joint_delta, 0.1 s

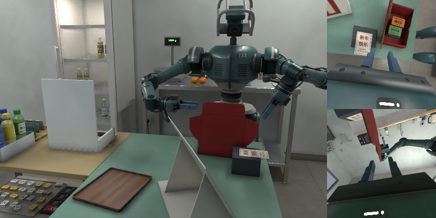R joints 61 45 -70 74 164 -66 83, 524 -114 238, -3 100 0, -100 -3 2, 38. L joints 76 48 -67 86 103 -83 -53, 522 188 220, 2 -49 -87, -100 -1 -2, 36. Torso joints 413. Base. Camera 1738 147 559, -91 -31 -26, -32 95 -1

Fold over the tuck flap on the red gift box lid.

R499503500504501501500497 L500500500500500500501500 B500500500
